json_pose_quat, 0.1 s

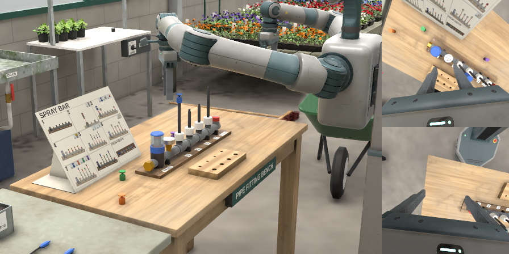R 473 -380 270, 0 0 -100, 0 100 0, 128. L 646 235 279, 0 -1 -100, 61 -79 1, 51. Base. Camera -354 2110 842, 41 -86 -31, -90 -44 0
{"right": {"position": [0.473, -0.380, 0.270], "rotation": [0.001, 0.000, -1.000, -0.001], "gripper": 0.128}, "left": {"position": [0.646, 0.235, 0.279], "rotation": [0.003, 0.947, 0.321, 0.001], "gripper": 0.051}, "base": [0.000, 0.000, 0.000]}

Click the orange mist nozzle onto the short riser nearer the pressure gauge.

{"right": {"position": [0.473, -0.380, 0.269], "rotation": [0.000, 0.000, -1.000, 0.000]}, "left": {"position": [0.641, 0.314, 0.244], "rotation": [0.001, 0.947, 0.321, 0.000]}}
